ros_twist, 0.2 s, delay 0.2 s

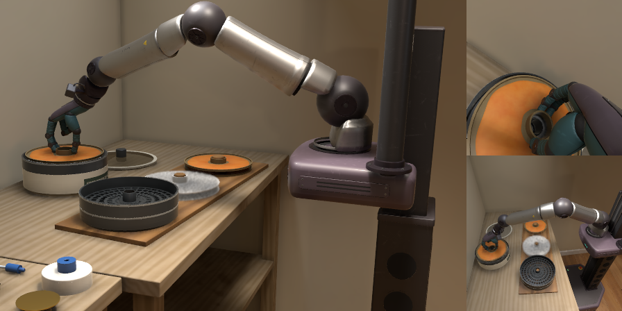R 786 -5 964, 0 0 -100, 100 -4 0, 40, tips 15 18 124, 24 72 126, 6 73 126, -10 42 56, -22 41 51. Base. Camera -122 1390 1344, 29 -93 -24, -95 -31 2

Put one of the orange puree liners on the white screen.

twist: {linear: {x: 0.001, y: 0.000, z: -0.015}, angular: {x: 0.00, y: 0.00, z: 0.00}}
gripper: {position: 0.025}
thumb: {thumb_x: 0.000, thumb_y: 0.000, thumb_z: 0.000}
index: {index_x: 0.000, index_y: 0.000, index_z: 0.000}
middle: {middle_x: 0.000, middle_y: 0.000, middle_z: 0.000}
ring: {ring_x: 0.000, ring_y: 0.000, ring_z: 0.000}
little: {little_x: 0.000, little_y: 0.000, little_z: 0.000}
cmd_vel: {linear: {x: 0.000, y: 0.000}, angular: {z: 0.00}}
